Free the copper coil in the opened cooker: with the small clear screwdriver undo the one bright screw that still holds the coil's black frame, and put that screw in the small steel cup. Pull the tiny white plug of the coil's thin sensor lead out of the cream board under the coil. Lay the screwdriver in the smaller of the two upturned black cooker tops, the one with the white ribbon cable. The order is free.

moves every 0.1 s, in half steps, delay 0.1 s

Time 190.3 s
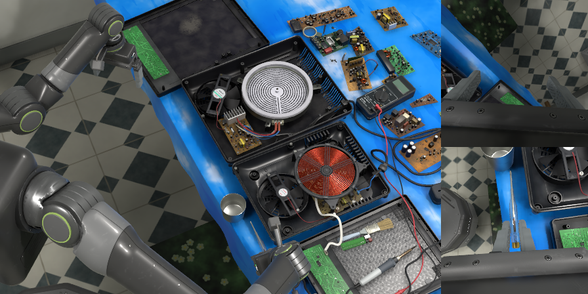C556 R519905448478584549593502537014e496821368 L427870553500600500406500535110e376841507

R441462566487506520500 L498500499498500499496
R436470573486508522500 L502500494495498496500
R434470572486508522500 L504498491488494493484
R432470571484508521500 L510500482478490486500
R431470573484508521500 L516500479469486480479
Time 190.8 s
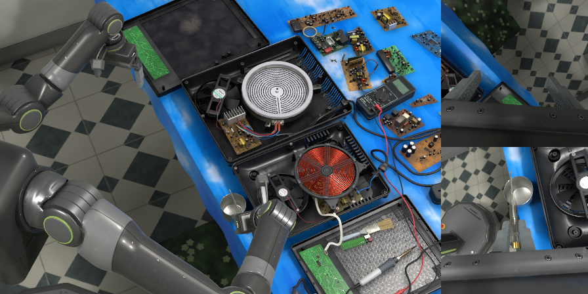C556 R503896467465585540592525529014e498833380 L429871552504600493405506531095e375840509

R433470574486508522500 L519500476462482477500
R434470572486506522500 L522498475458480475487
R434472572484506521500 L523498473459482474500
R434470572484508521500 L523496473459482474486
R434470572486508522500 L522496475459480474500
